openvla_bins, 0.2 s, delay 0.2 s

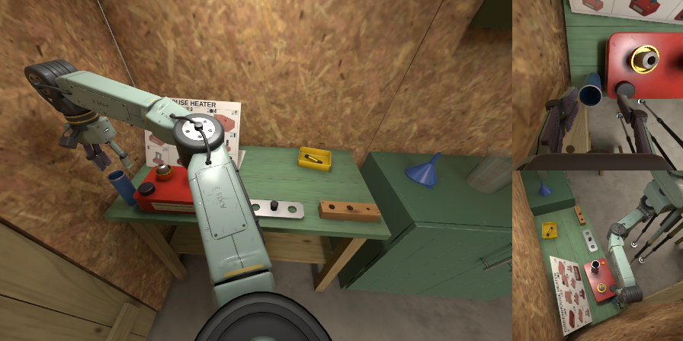R -440 -21 572, 0 74 68, 100 5 -6, 66. Base. Head 5 43. Camera 1353, 0 -74 -68

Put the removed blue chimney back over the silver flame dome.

128 130 130 128 128 128 141 128 128 128 128 128
